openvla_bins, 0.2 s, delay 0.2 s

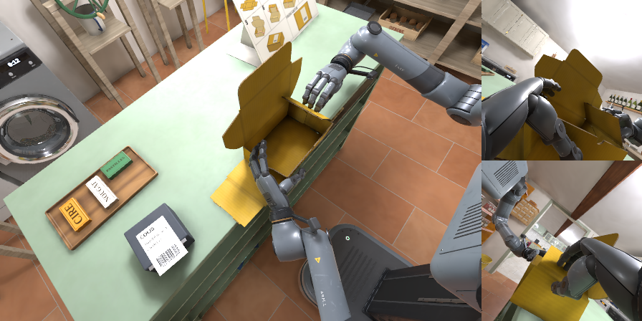R 223 -157 702, -44 85 30, -48 6 -87, 34, tips 16 22 124, 26 71 125, 6 72 124, -15 72 121. L 111 -7 648, 39 -79 47, 84 51 15, 96, tips 17 21 117, 30 -114 119, 6 -115 120, -19 -115 116. Base. Camera 646, -8 -48 -87

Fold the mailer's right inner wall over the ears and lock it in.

127 131 129 150 144 117 85 128 128 128 128 128 128 128 127 129 128 128 128 128 128 128 128 128 128 254 128 128 128 128 128 128 128 128 128 128 129 128 128 128 128
